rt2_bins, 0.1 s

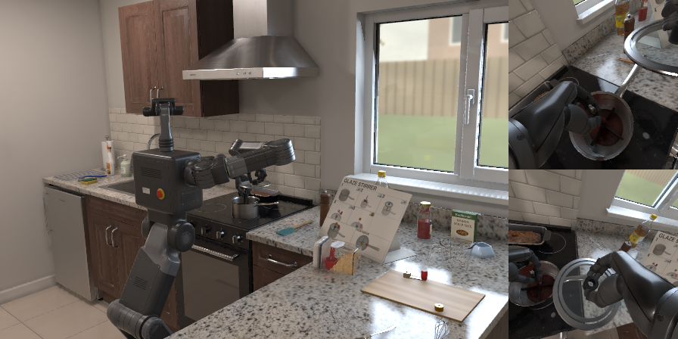R 431 -124 240, 19 29 -94, 87 -49 3, 24, tips 14 26 124, 24 65 126, 6 66 125, -10 43 55, -22 42 50. L 512 21 129, -14 -30 -94, -86 51 -3, 6, tips 15 -34 124, 24 -54 125, 6 -55 125, -10 -43 56, -22 -42 51. Base. Camera -1301 -1643 744, 74 65 -19, 66 -75 -3

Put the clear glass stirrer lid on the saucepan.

0 128 128 128 128 128 128 229 130 128 128 128 128 128 128 128 128 128 128 128 128 128 128 128 128 126 128 128 128 255 128 128 128 128 128 128 128 128 128 128 128 128 128 128 128 128 128 128
